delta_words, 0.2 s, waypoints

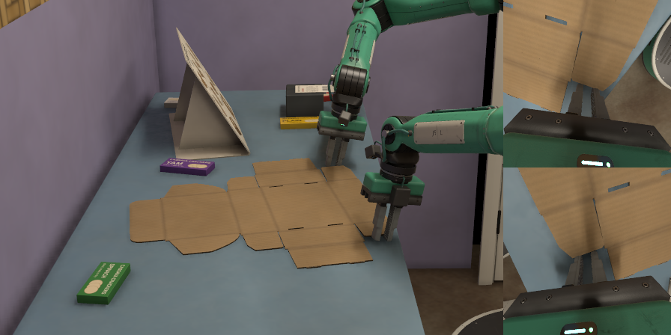R 176 711 1852, -20 98 0, -98 -20 -5, 15. L 235 711 1446, -20 98 -6, 95 20 24, 15. Base. Camera 727, -1 36 93, 100 4 0

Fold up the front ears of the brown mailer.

R left 2 up 15 near 6 tipright 10 open 1 L left 3 up 14 away 6 tipaway 3 tipright 9 open 1 B499500501
